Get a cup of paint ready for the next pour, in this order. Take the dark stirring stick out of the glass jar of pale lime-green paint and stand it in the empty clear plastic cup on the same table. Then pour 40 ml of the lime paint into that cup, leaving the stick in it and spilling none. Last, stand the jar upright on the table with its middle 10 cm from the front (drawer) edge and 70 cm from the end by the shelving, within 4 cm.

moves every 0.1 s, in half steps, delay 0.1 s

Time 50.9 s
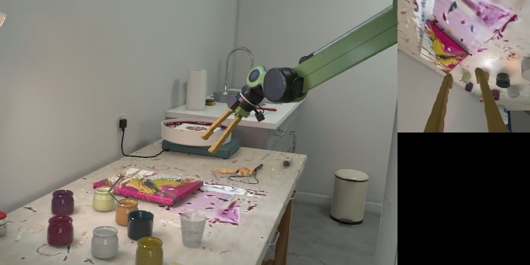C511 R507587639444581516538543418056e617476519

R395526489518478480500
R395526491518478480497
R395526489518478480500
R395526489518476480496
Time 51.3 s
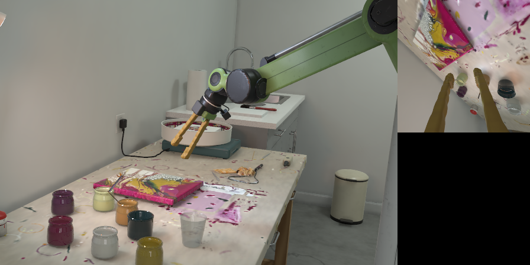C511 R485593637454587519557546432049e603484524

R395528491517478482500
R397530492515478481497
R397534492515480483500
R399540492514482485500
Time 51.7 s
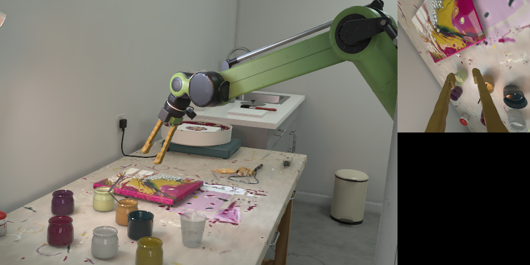C511 R463599636463590522574543448042e587495528

R413538492511488490500
R432532492508492494500
R458520495505494497500
R482508497502496499497
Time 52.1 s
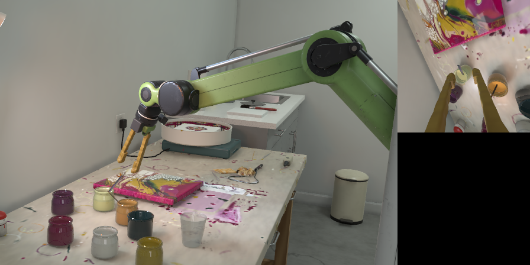C511 R446607635468591525581540457042e573508531

hold
hold
hold
hold
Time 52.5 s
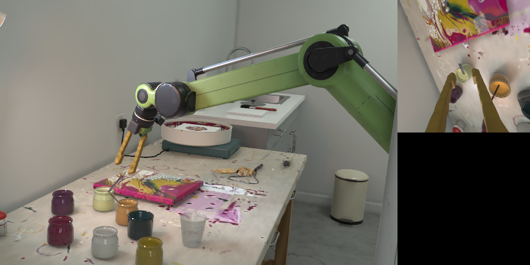C511 R445607635468591525582540458039e572510531

hold
hold
R499498496
hold
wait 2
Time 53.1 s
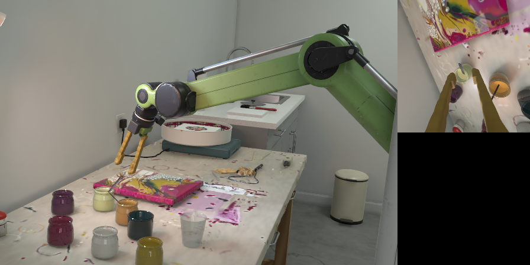C511 R445607634468591525582540458039e572510531

R495508505
R488522513
R482536522
R479542525500502500495
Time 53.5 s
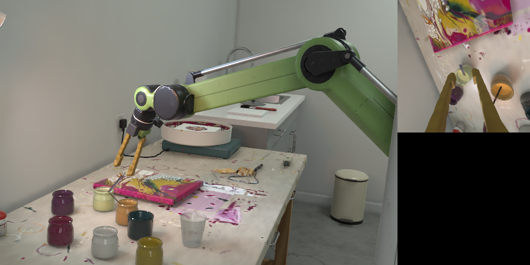C511 R444610636468591525582540458039e571512533

R482540522
R486534515502500501491
R490524506
R493516502
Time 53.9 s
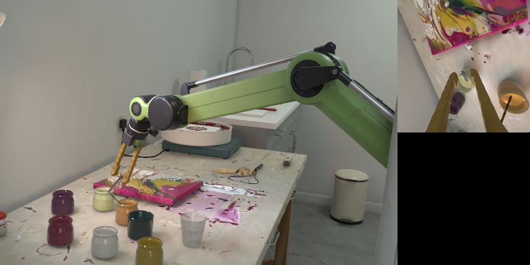C511 R440618641468591526581540458030e566521537

R496508501
hold
hold
R501500498500500500470
hold
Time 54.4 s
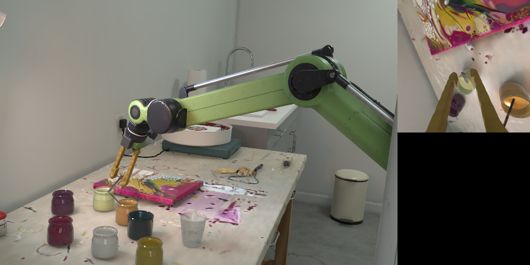C511 R439620641468591526581541458030e566523537

hold
hold
hold
R499498498
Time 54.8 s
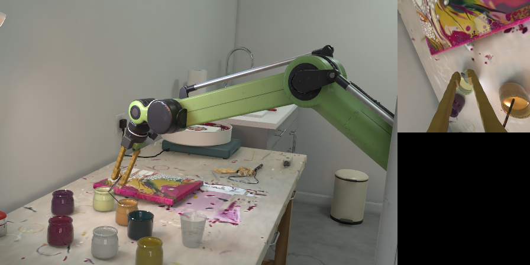C511 R440620641468591526581540458012e566523537

hold
hold
hold
hold
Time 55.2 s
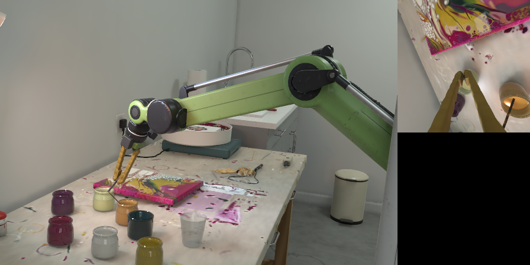C511 R439620641468591526581541458001e565523537

hold
hold
R506486502
R511472507
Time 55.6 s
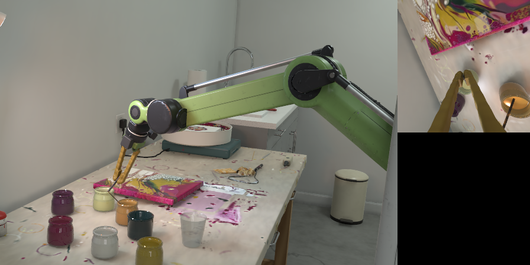C511 R439620641468591526581541458001e565523537

R516456510501498498500
R515444514499494496500
R507426514500486494500
R499418512501478490500
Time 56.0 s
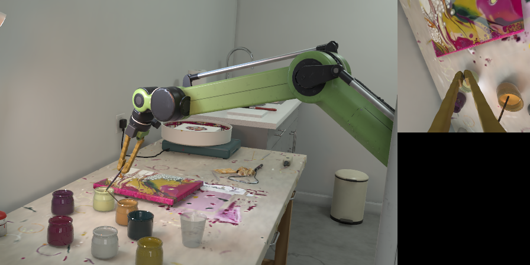C511 R443610644469592524583538460001e568520538

R507428498501474490500
R526444480501474490500
R551466455502476492500
R570484438501478490500
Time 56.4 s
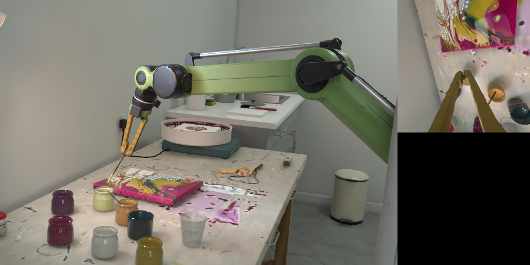C511 R446597643472594519592532477001e569518538

R581492428501478490500
R581494428499480489500
R581496428499480487500
R581494428497480487500
